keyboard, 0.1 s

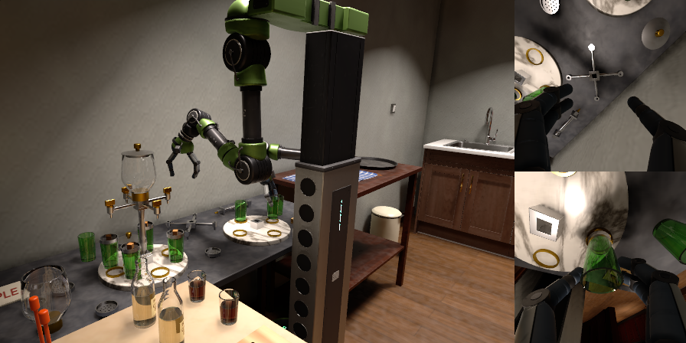R 77 491 1484, 31 95 -7, 24 -1 97, 46, tips 0 -31 145, 12 32 147, -12 32 147. L -297 352 1402, 0 100 0, -99 0 15, 79, tips 0 49 146, 12 -47 147, -12 -47 147. Base. Camera 608, 0 23 97, 100 -2 0

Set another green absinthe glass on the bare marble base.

R> a1 f2 s1 x14
